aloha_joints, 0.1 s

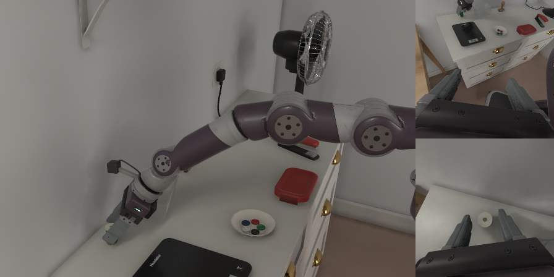R joints 31 90 -13 49 23 20 149, 672 -517 39, 57 -18 -80, -32 -95 -1, 56. L joints 3 6 24 136 88 50 16, 326 31 227, 17 -75 -63, -98 -19 -3, 94. Torso joints 722. Camera 818 390 733, -34 -82 -45, -93 36 4
[0.052, 0.108, 0.418, 2.370, 1.534, 0.869, 0.275, 1.00, 0.534, 1.563, -0.224, 0.852, 0.398, 0.346, 2.596, 0.60, 0.722]

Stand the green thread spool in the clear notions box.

[0.052, 0.108, 0.419, 2.369, 1.534, 0.869, 0.274, 1.00, 0.534, 1.570, -0.221, 0.848, 0.408, 0.334, 2.585, 0.60, 0.722]
